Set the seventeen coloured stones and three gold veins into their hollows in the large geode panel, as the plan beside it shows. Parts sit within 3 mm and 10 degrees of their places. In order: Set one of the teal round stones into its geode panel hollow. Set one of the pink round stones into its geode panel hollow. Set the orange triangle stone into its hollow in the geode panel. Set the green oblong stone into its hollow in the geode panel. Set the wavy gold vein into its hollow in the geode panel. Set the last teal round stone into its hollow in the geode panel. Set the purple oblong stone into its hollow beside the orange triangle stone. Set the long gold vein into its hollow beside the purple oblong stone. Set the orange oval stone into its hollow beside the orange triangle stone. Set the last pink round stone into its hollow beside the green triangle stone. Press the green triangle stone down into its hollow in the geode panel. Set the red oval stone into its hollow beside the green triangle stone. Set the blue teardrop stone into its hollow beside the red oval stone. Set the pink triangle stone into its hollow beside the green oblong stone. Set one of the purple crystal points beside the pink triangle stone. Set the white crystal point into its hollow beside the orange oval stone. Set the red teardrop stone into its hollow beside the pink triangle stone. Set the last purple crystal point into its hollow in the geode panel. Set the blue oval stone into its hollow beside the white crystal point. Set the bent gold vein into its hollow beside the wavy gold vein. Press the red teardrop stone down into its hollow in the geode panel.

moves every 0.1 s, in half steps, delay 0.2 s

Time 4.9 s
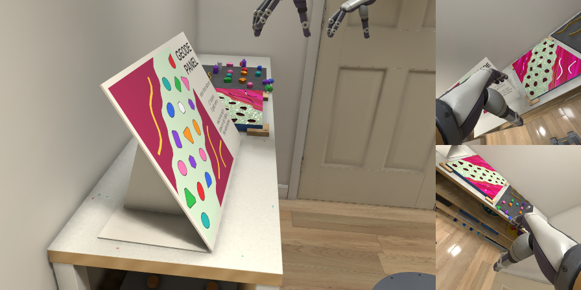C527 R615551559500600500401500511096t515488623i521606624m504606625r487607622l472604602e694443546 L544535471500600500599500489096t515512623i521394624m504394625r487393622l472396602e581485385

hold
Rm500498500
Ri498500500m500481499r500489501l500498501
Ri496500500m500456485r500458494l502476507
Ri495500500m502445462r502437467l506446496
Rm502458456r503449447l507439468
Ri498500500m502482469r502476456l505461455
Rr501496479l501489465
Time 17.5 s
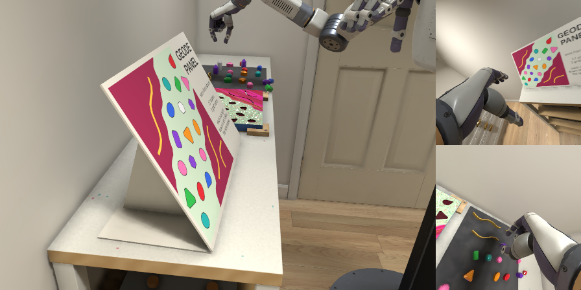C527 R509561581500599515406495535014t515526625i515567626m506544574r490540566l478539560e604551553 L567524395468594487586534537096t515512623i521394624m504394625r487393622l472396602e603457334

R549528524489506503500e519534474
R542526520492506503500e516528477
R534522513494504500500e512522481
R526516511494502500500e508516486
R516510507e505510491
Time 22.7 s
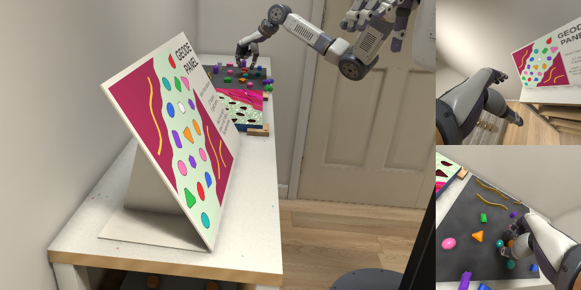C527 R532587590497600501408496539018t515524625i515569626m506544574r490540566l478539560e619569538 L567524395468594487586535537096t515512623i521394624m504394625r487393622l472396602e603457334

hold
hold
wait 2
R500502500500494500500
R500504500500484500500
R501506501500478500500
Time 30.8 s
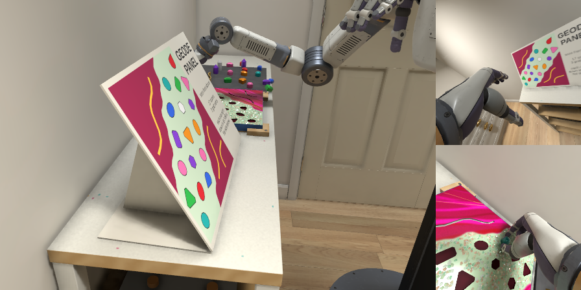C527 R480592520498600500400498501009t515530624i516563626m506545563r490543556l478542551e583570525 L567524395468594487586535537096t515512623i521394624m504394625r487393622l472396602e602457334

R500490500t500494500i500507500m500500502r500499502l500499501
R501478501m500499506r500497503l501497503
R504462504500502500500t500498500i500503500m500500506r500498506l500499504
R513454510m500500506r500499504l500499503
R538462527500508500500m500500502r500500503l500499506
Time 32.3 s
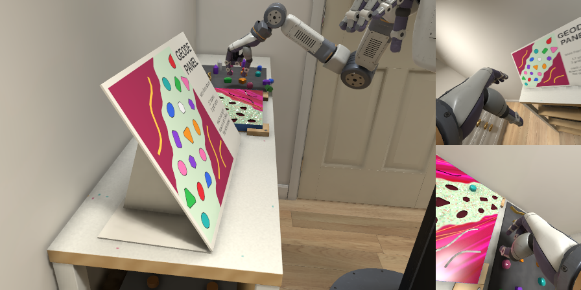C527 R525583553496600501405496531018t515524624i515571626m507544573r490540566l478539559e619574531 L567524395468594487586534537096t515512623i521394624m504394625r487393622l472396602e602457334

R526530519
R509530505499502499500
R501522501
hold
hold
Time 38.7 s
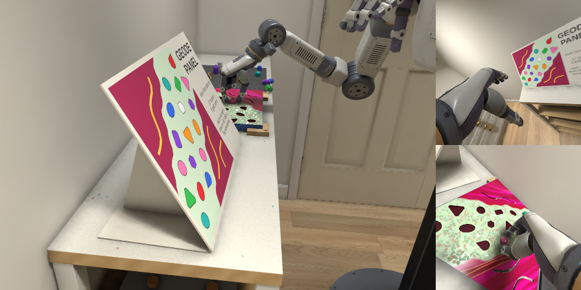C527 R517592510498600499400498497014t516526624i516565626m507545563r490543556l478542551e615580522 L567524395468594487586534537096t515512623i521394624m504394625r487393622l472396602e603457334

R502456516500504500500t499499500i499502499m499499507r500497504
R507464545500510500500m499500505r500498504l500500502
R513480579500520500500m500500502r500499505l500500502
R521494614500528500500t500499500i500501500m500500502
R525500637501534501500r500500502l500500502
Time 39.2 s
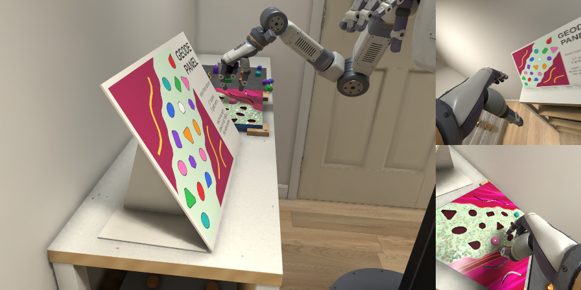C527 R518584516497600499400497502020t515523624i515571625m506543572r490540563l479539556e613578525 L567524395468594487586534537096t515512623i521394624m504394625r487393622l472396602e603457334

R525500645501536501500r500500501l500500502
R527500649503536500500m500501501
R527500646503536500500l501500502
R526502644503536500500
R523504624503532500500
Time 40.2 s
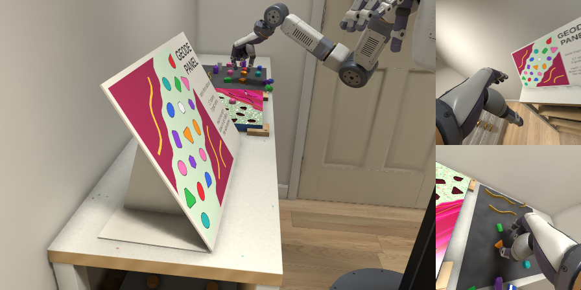C527 R528585574497600501413497550021t515522624i515572625m506544574r490540566l479539560e618573533 L567524395468594487586535537096t515512623i521394624m504394625r487393622l472396602e603457334

R500510500
hold
hold
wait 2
R500502500
R503504500500498500500
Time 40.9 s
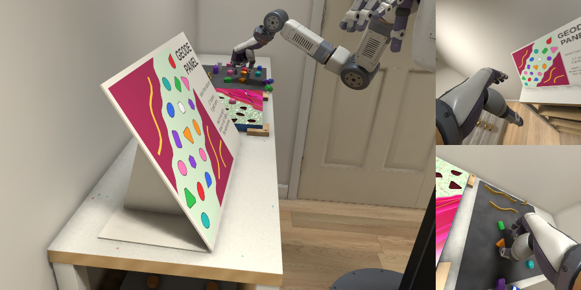C527 R528590575497600502414496551021t515522624i515572625m506544574r490540566l479539560e619574531 L567524395468594487586534537096t515512623i521394624m504394625r487393622l472396602e603457334

R503512500500496500500
R503518503
R501522501
R500522500
R500516500
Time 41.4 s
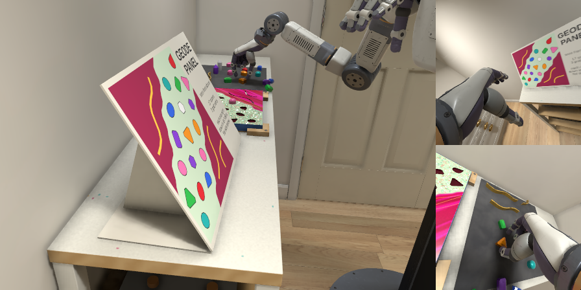C527 R528592575497600502413496549021t515522624i515572625m506544574r490540566l479539560e620574531 L567524395468594487586535537096t515512623i521394624m504394625r487393622l472396602e603457334

R500510500t500505500i500496500
hold
Rt500505500i500496500
Rt500505500i500496500
Rt500504500i500496500
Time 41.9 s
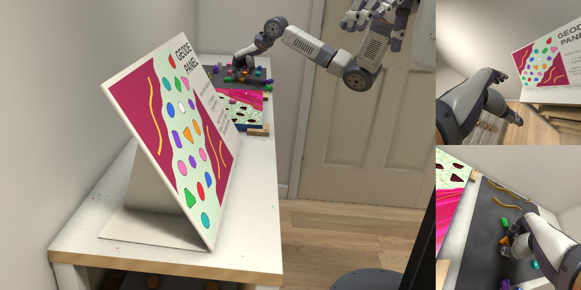C527 R528595575497600502413496549015t515526624i515569625m506544574r490540566l479539560e621575529 L567524395468594487586534537096t515512623i521394624m504394625r487393622l472396602e603457334

Rt500504500i500495500
Rt500502499i500497499
Rt501507498i501493498m500500498r500500498l500500498
Rt501511497i502490497m500500497r500500497
Rm500500497l501500497
R500498500t501512497i501489497m500500497r500500497l501500497
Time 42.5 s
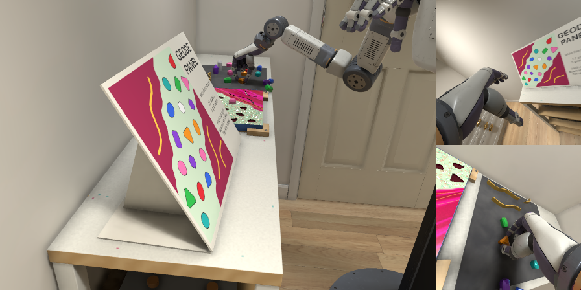C527 R528595575497600502413496549012t515528624i515566625m506544574r490540566l479539559e621575529 L567524395468594487586534537096t515512623i521394624m504394625r487393622l472396602e603457334

R500490500m500500497r500500497
R501478499m500500497r500500497l500500498
R500464494m500500497r500500497l500500498
R494454483500504500500
R482464455500512500500m500500497r500501497l500501498
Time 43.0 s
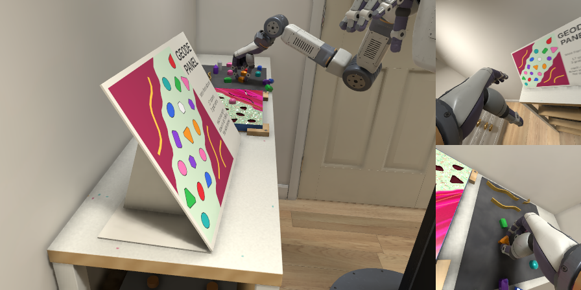C527 R528593575497600502413496549010t515529624i515566625m507544569r490540561l479539555e621575530 L567524395468594487586534537096t515512623i521394624m504394625r487393622l472396602e603457334

R468482423500522500500
R456496389499530499500m500500497l500501498
R448500368499538499500
R445500360500540500500m500501498r499501499l500501499
R444500356500540500500
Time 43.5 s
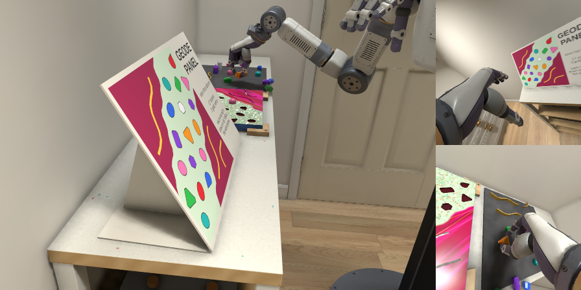C527 R523587561497600502420496560010t515529624i515566625m507544565r491541557l479540552e615577526 L567524396468594487586535537096t515512623i521394624m504394625r487393622l472396602e603457334

R442498357500540500500
R444500359500540500500t500511497r500501499l500501499
R450500375500536500500
R458502394500530497500
R473506430499520499500
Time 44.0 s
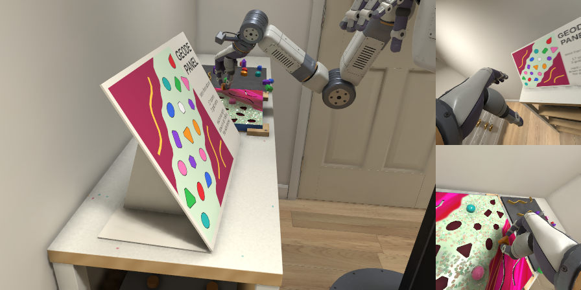C527 R510587526498600503446496584011t515529624i515566625m507545563r490542556l478542551e595583508 L567524395468594486586535537096t515512623i521394624m504394625r487393622l472396602e603457334

R486514459499512499500
R495516487
R498514496
hold
hold
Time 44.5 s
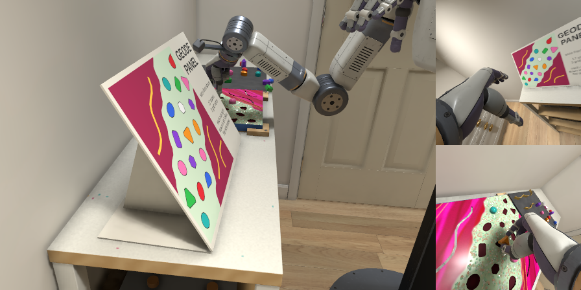C527 R503589509499600503460497592011t515530624i515566625m507545563r490542556l478542551e585583495 L567524395468594487586535537096t515512623i521394624m504394625r487393622l472396602e603457334

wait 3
R501500501
R501502501501500499500
R501506499501502499500
R501510499
R501510499
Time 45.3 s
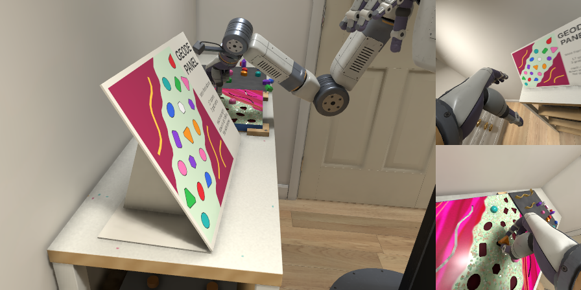C527 R503590509499600503460497592011t515530624i515566625m507545563r490542556l478542551e586583495 L567524395468594487586534537096t515512623i521394624m504394625r487393622l472396602e603457334

R500510500501500499500
R500506500
R500504500
hold
hold
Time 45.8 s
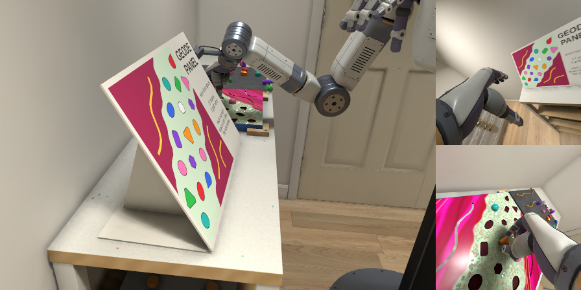C527 R504592509500600504461496592011t515529624i515566625m507545563r490542556l478542551e586583495 L567524395468594487586535537096t515512623i521394624m504394625r487393622l472396602e603457334

hold
Rt501508498i501492498r500501500
Rt500503499i500497499r500501500
Rt500499500i500501500r500499500
R500498500t500497500i500503500r500499500
R500490500t500496500i500505500
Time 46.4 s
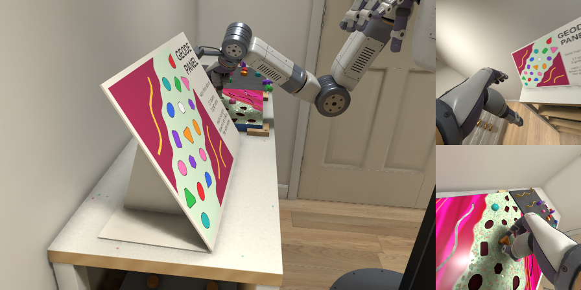C527 R504592509500600504461496592012t515529624i515566625m507545563r490543556l478542551e586584495 L567524395468594487586534537096t515512623i521394624m504394625r487393622l472396602e603457334

R500478500t500496500e490498485
R500464506t500496500i500502500m500499504r500500503l500499501e484496476
R502454516t500502500i500496500m500499511r500498510l501497509e480494481
R508464546500502500500t501506499i501496499e486496489
R515482583500504500500t500503500i500497500e499500510
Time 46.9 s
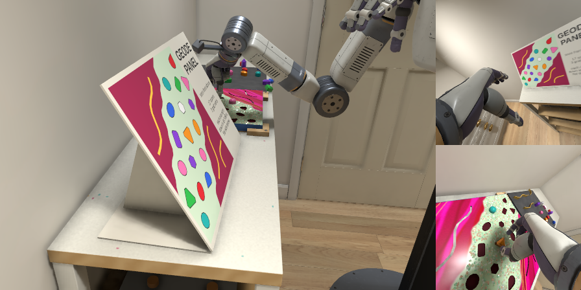C527 R504587510500600504461496592019t515524624i515571625m507544565r490542557l478541551e585583492 L567524395468594487586535537096t515512623i521394624m504394625r487393622l472396602e603457334

R521496617499506501500t500503500i500498500e511498538
R524498641499506501500t500505499i500495499m500500499r500501499l500500499e516494562
R525500651500506500500t500501500i500499500m499500500r500501500l500500501e515490569
R525500651501508501500t500498501m499500501r500500501e513488568
R525500651501508501500t500496501l500500501e512484566
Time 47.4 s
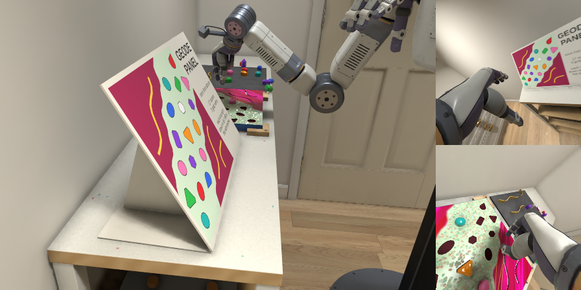C527 R508583535500600503464498593009t515530624i515565624m507544573r490540565l479539559e585582498 L567524395468594487586535537096t515512623i521394624m504394625r487393622l472396602e603457334

R525500645501508501500m500500501e509482563
R522502625501506501500
R518508600
R510520562501502501500
R504530528
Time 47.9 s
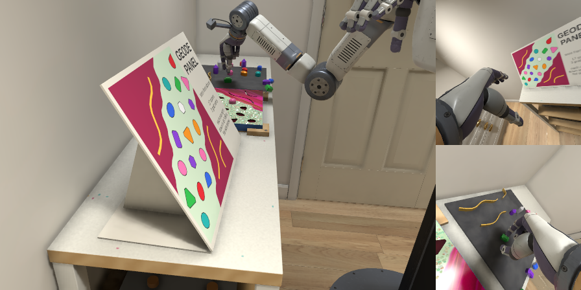C527 R514584570499600503470497595013t515527625i515566625m506544574r490540566l479539560e586578514 L567524396468594487586535537096t515512623i521394624m504394625r487393622l472396602e603457334

R500530508
R501522501
R501512499
hold
hold
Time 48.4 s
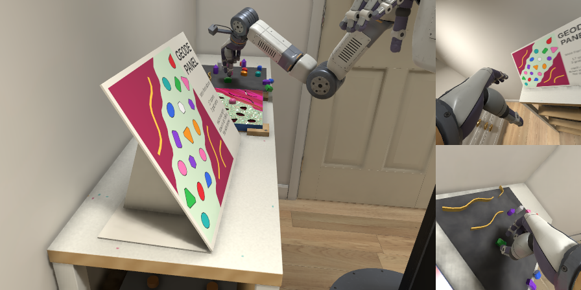C527 R515589576499600503470497595013t515527625i515566625m506544574r490540566l479539560e588578516 L567524395468594487586534537096t515512623i521394624m504394625r487393622l472396602e603457334

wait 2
R500502500500504500500
R501504501500508500500
R501512501500510500500
R501518501500510500500
R501522501
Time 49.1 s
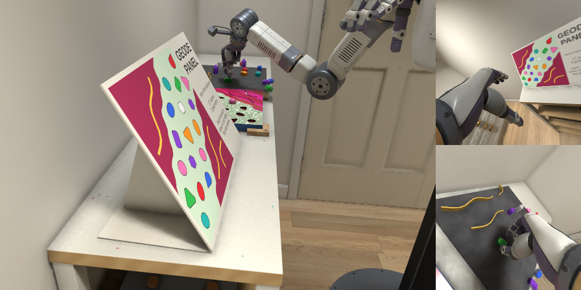C527 R515590576499600503473496596013t515527625i515566625m506544574r490540566l479539560e588578515 L567524395468594487586535537096t515512623i521394624m504394625r487393622l472396602e603457334

R500520500
R500516500
R500510500t500506500i500497501
hold
Rt500506500i500496500
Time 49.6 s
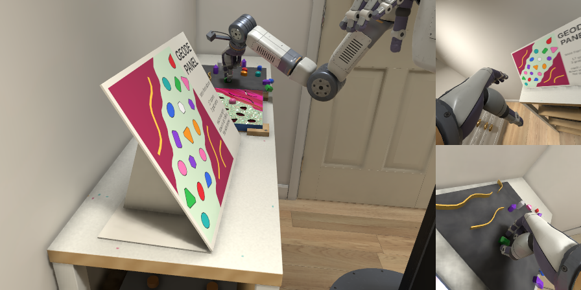C527 R515594576499600503477496597013t515527625i515566625m506544574r490540566l479539560e589579513 L567524395468594487586534537096t515512623i521394624m504394625r487393622l472396602e603457334

Rt500505500i500493500
Rt500505500i501493500
Rt500501500i500498500
Rt500505498i501495498m500500499r500500499l500500499
Rt501510496i501491496m500500497r500500497l501500497
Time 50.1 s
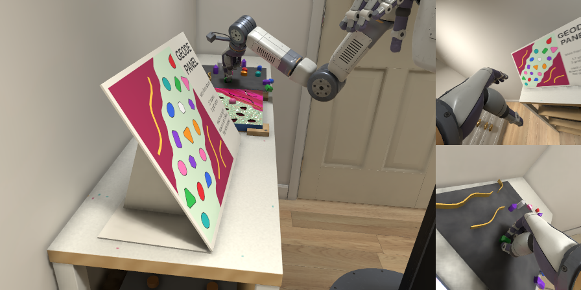C527 R515595576499600504477496597004t515533625i515561627m506544574r490540566l479539560e589579513 L567524395468594487586534537096t515512623i521394624m504394625r487393622l472396602e603457334

Rt501513496i502488496
R500492500m500500497r500500497l501501497
R500482500m500500497r500500497l501500497
R499464499m500500497r500500497
R497456494500494500500m500500497r500500497l500500498
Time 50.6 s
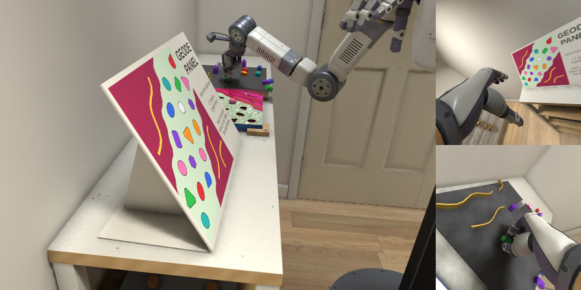C527 R515595576499600503477496597003t515534624i516560626m506544572r490540564l479539557e589579513 L567524395468594487586534537096t515512623i521394624m504394625r487393622l472396602e603457334

R488462483500482500500
R481480471500466500500m500500497r500500497l500500498
R471492458500448500500e522502512
R465498447500436500500m500500497r500501498l500501498e527502515
R462498442500430500500
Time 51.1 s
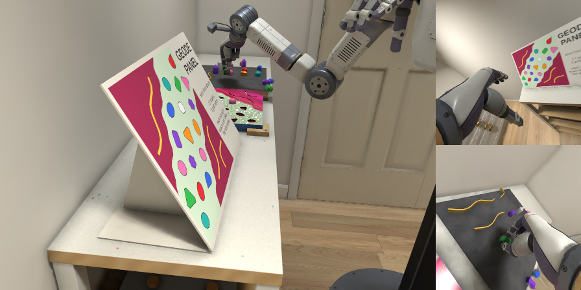C527 R514587574499600503470496595003t515535624i516561626m506544568r491540560l479540554e588578515 L567524395468594487586535537096t515512623i521394624m504394625r487393622l472396602e603457334

R460502440499428501500t502511496m500500497r499501499
R460502440499428501500
R460500440499426501500m500501498r499501499l500501499
R459500439500426500500
R459500442500428500500
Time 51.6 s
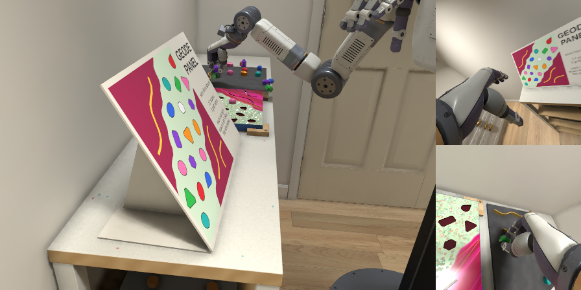C527 R504587559497600502420496560003t515535624i516561626m506544563r490541557l479541552e593578519 L567524395468594487586535537096t515512623i521394624m504394625r487393622l472396602e603457334

R459500439497426500500t501511497r500502499
R460500440497428500500
R459500442499428501500
R460500443499430501500
R465500450499436501500
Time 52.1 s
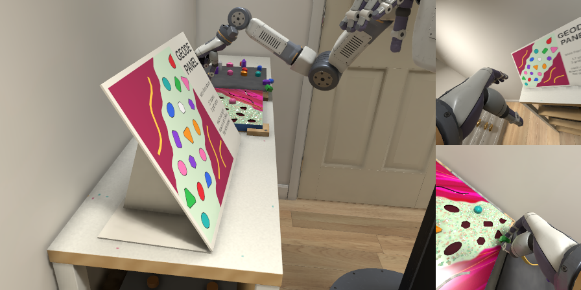C527 R494587544497600500400497501003t515534624i516561626m506545562r490543556l478542551e590573526 L567524395468594487586535537096t515512623i521394624m504394625r487393622l472396602e603457334

R471502458499448501500
R481508474499466501500
R491512486500484500500
R497514494
R499510499
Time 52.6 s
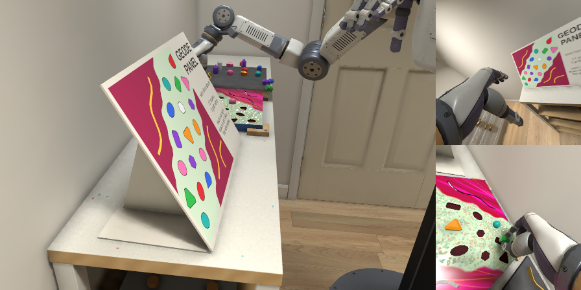C527 R486587533497600499411497454003t515535624i516561626m506545562r490543556l478542551e582566530 L567524395468594487586535537096t515512623i521394624m504394625r487393622l472396602e603457334

R500506500497500500500
hold
hold
hold
hold
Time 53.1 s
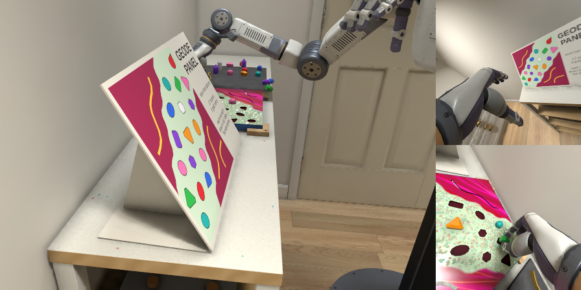C527 R485589532497600498412497452003t515535624i516561626m506545562r490543556l478542551e582567529 L567524395468594487586535537096t515512623i521394624m504394625r487393622l472396602e603457334

R501502499504500501500
R503504500
R504506498506500503500
R503508500
R503510500
R500510500501500501500
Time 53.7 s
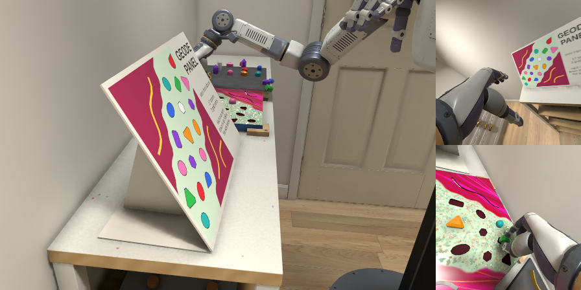C527 R486590532496600500412497452003t515535624i516561626m506545562r490543556l478542551e583567529 L567524395468594487586534537096t515512623i521394624m504394625r487393622l472396602e603457334

R500508500
hold
hold
R500500500
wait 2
Rt501506498i501494498
Rt501500500i500499500
Rt500498500i500502500
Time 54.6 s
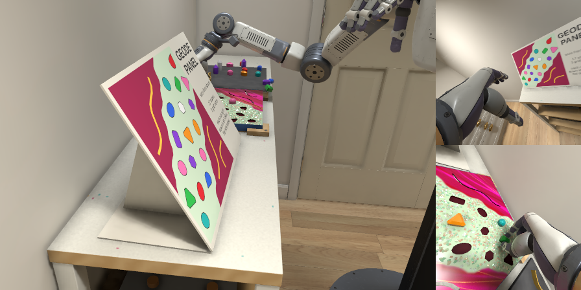C527 R486592532495600502412496452003t515534624i516561626m506545562r490543556l478542551e584568529 L567524395468594487586535537096t515512623i521394624m504394625r487393622l472396602e603457334

R500498500t500496500i500504500
R500490500t500494500i500506500m500500502r500499502l500499501
R500478503i499504500m500497504r500497503l501497503
R502462507t500497500m500499505r500499505l500498505
R503454517500502500500t499502500i499496499m500499510r500499509l501499507
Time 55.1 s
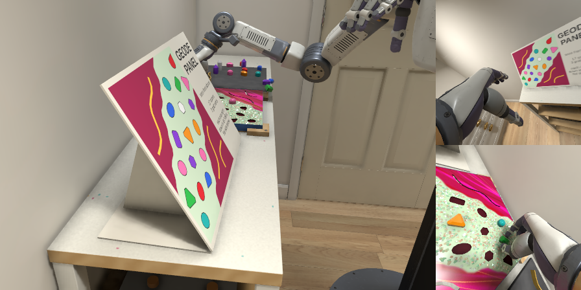C527 R486591532495600502412497452011t516529624i516566626m506545563r490542557l478541552e584568529 L567524395468594487586534537096t515512623i521394624m504394625r487393622l472396602e603457334

R511464546499506499500t500506499i501493498m500500507r500500506e499486516
R519482582497510500500t499505500i500495500m500500506r500499504
R530496617496514502500t500503499i500497499l500500501
R533500639494516503500t500500501i500499501
R537500650496518504500t500502499i500497499
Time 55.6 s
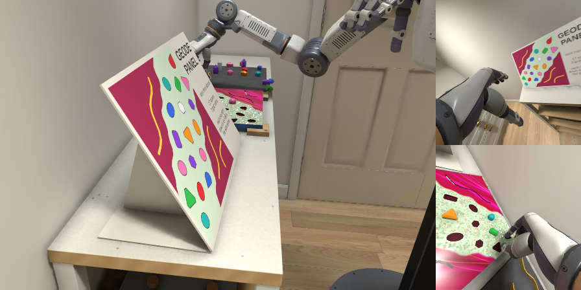C527 R489583543495600501410496456005t515533624i516562625m507543574r490540565l479539559e583565533 L567524395468594487586534537096t515512623i521394624m504394625r487393622l472396602e603457334

R536500648497518503500t500498500i500502500
R532502626497516503500t500499500i500501500
R525508601499512501500t500499501
R516522562
R506532528500504500500
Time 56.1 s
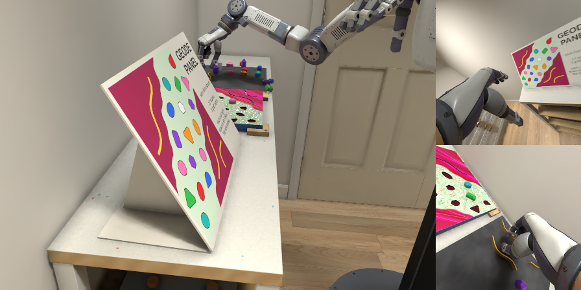C527 R496583575492600498405492469005t515532624i516561625m507543574r490540566l479539559e586557542 L567524395468594487586535537096t515512623i521394624m504394625r487393622l472396602e603457334

R502532507500502500500
R500522500
R501512499
hold
R500500500
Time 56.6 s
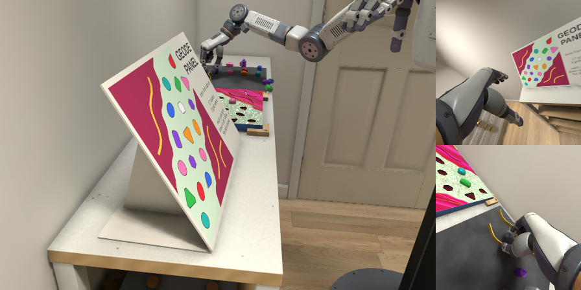C527 R498589583492600497404491472005t515532625i516562625m507543574r490540566l479539559e586556543 L567524395468594487586534537096t515512623i521394624m504394625r487393622l472396602e603457334

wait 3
R500502500
R500504500
R500512500
R500518500
R500522500
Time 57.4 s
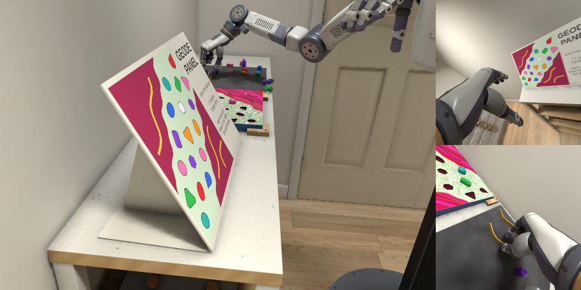C527 R498590583492600497404491472005t515532625i516562625m507543574r490540566l479539559e586556543 L567524395468594487586535537096t515512623i521394624m504394625r487393622l472396602e603457334

R500520500
R500514500
Rt500506500i500496500
R499502501
Rt500506500i500496500
